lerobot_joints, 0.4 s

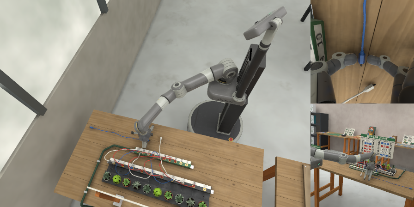R joints -30 102 109 41 105 -114 9, 548 575 12, 0 0 -100, 13 -99 0, 20, tips 0 -23 158, 30 123 158, 0 20 160, -30 119 162. Torso joints 787. Base. Camera 185 1044 1547, 22 -45 -86, -95 -29 -9
{"j1.pos": -29.9, "j2.pos": 102.1, "j3.pos": 108.9, "j4.pos": 41.4, "j5.pos": 105.5, "j6.pos": -113.9, "j7.pos": 8.8, "grip.pos": 13, "thumb_x.pos": 0.0, "thumb_y.pos": -23.1, "thumb_z.pos": 158.3, "index_x.pos": 30.3, "index_y.pos": 123.3, "index_z.pos": 158.3, "middle_x.pos": 0.0, "middle_y.pos": 20.2, "middle_z.pos": 159.8, "ring_x.pos": -30.3, "ring_y.pos": 118.9, "ring_z.pos": 162.1, "t1.pos": 786.7, "forward.pos": 0.0, "left.pos": 0.0, "turn_left.pos": 0.0}

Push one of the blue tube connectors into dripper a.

{"j1.pos": -29.9, "j2.pos": 102.4, "j3.pos": 108.6, "j4.pos": 41.3, "j5.pos": 105.0, "j6.pos": -113.1, "j7.pos": 8.4, "grip.pos": 12, "thumb_x.pos": 0.0, "thumb_y.pos": -20.5, "thumb_z.pos": 157.9, "index_x.pos": 30.3, "index_y.pos": 125.4, "index_z.pos": 156.3, "middle_x.pos": 0.0, "middle_y.pos": 18.3, "middle_z.pos": 159.9, "ring_x.pos": -30.3, "ring_y.pos": 124.4, "ring_z.pos": 156.5, "t1.pos": 786.7, "forward.pos": 0.0, "left.pos": 0.0, "turn_left.pos": 0.0}
